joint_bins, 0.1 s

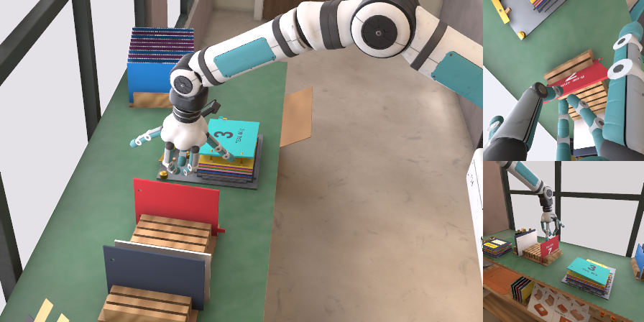R joints 12 61 64 -4 49 -108, 756 -157 195, 10 -8 -99, -14 99 -9, 12, tips 0 -14 147, 110 -35 132, 8 11 146, -8 12 147, -113 -36 129. Torso joints 841. Base. Camera 462 921 1076, 11 -78 -61, -98 -19 6

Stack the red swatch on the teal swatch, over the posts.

127 136 115 131 140 135 19 128 128 128 128 127 128 128 128 128 128 128 128 128 128 128 128 128 128 128
